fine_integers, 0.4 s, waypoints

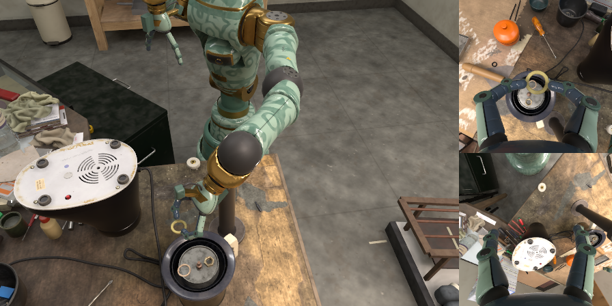R 354 58 378, 0 0 -100, 0 100 0, 83, tips 0 -50 96, 0 49 97. L 623 333 271, 60 -29 -74, -43 -90 0, 22, tips 0 18 84, 0 -14 85. Camera 819 583 776, -56 -41 -72, -60 80 1
35390,5789,37785,20,-31400,35,8320,0,-4951,9645,0,4899,9687,62280,33266,27128,27240,-6091,10462,2161,0,1841,8445,0,-1410,8484

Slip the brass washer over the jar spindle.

35335,5802,37737,16,-31401,48,8320,0,-4950,9645,0,4898,9687,61231,35224,26556,27226,-6103,10467,703,0,1598,8317,0,-1044,8335
